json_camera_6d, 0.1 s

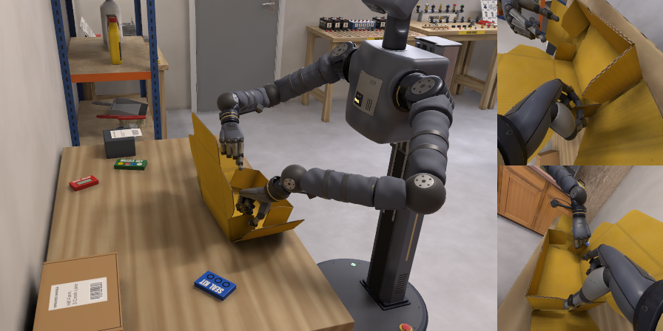R -31 -5 1466, 7 98 16, 10 15 -98, 65, tips 15 -9 124, 15 100 126, 6 43 74, -10 41 66, -21 39 60. L -9 165 1301, -45 88 18, 49 41 -77, 0, tips 17 -37 106, 20 -51 106, 6 -46 63, -10 -43 55, -22 -42 51. Base. Camera 778, 4 -89 -45
{"right": {"position": [-0.031, -0.005, 1.466], "rotation": [0.993, -0.088, 0.083, 0.096, 0.150, -0.984], "gripper": 0.065, "thumb": [0.015, -0.009, 0.124], "index": [0.015, 0.100, 0.126], "middle": [0.006, 0.043, 0.074], "ring": [-0.010, 0.041, 0.066], "little": [-0.021, 0.039, 0.060]}, "left": {"position": [-0.009, 0.165, 1.301], "rotation": [0.748, 0.257, 0.612, 0.490, 0.409, -0.770], "gripper": 0.000, "thumb": [0.017, -0.037, 0.106], "index": [0.020, -0.051, 0.106], "middle": [0.006, -0.046, 0.063], "ring": [-0.010, -0.043, 0.055], "little": [-0.022, -0.042, 0.051]}, "base": [0.000, 0.000, 0.000]}

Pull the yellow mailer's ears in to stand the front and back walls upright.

{"right": {"position": [-0.032, -0.008, 1.495], "rotation": [0.994, -0.108, -0.006, -0.006, 0.004, -1.000], "gripper": 0.069, "thumb": [0.015, -0.012, 0.123], "index": [0.015, 0.106, 0.123], "middle": [0.007, 0.043, 0.074], "ring": [-0.010, 0.041, 0.066], "little": [-0.021, 0.039, 0.060]}, "left": {"position": [-0.009, 0.172, 1.301], "rotation": [0.750, 0.252, 0.611, 0.493, 0.403, -0.771], "gripper": 0.000, "thumb": [0.020, -0.051, 0.097], "index": [0.022, -0.039, 0.099], "middle": [0.006, -0.046, 0.064], "ring": [-0.011, -0.043, 0.056], "little": [-0.022, -0.042, 0.051]}, "base": [0.000, 0.000, 0.000]}
